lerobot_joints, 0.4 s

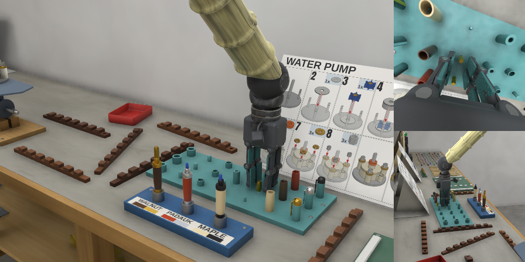R joints 118 10 8 74 -17 -45 -4, 906 -279 37, 0 0 -100, -17 98 0, 28. Torso joints 647. Base. Camera 185 -852 509, 63 69 -37, 74 -67 0
{"j1.pos": 117.6, "j2.pos": 10.1, "j3.pos": 7.7, "j4.pos": 73.7, "j5.pos": -16.5, "j6.pos": -45.5, "j7.pos": -3.7, "grip.pos": 25, "t1.pos": 647.3, "forward.pos": 0.0, "left.pos": 0.0, "turn_left.pos": 0.0}

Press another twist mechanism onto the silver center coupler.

{"j1.pos": 117.6, "j2.pos": 10.1, "j3.pos": 7.7, "j4.pos": 73.6, "j5.pos": -16.5, "j6.pos": -45.5, "j7.pos": -3.8, "grip.pos": 0, "t1.pos": 647.3, "forward.pos": 0.0, "left.pos": 0.0, "turn_left.pos": 0.0}
